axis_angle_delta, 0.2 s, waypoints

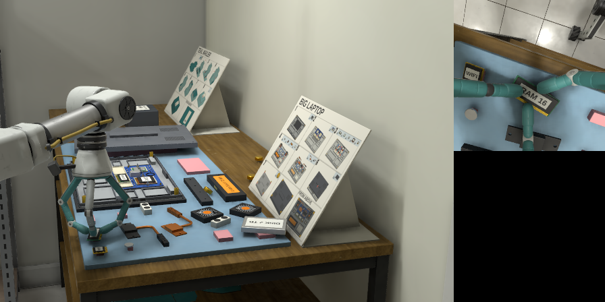R 392 -379 3, -3 -12 -99, 23 97 -12, 22, tips 0 -16 165, 17 8 167, -16 7 167. Base. Camera 255 -1649 553, 31 91 -27, 95 -32 1

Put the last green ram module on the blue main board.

position: 0.0 0.0 0.2; gripper: 0.7; thumb: 0.0 0.0 0.0; index: -0.5 -0.1 -0.2; middle: 0.5 -0.1 -0.2
base: 0.0 0.0 0.0
